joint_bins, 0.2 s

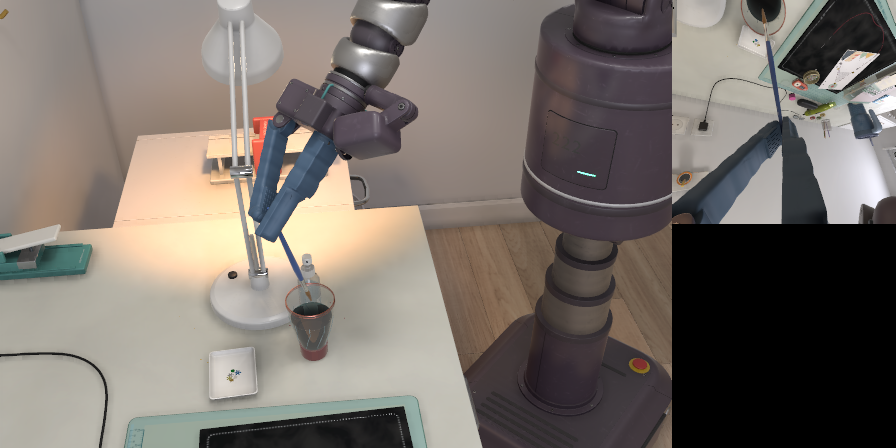R joints 12 13 4 28 -15 -6 -3, 733 -135 287, 74 -6 -67, 4 100 -5, 3. Torso joints 265. Camera 1233 450 863, -59 -54 -60, -66 75 -4

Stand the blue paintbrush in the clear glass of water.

130 132 125 129 129 123 130 0 128
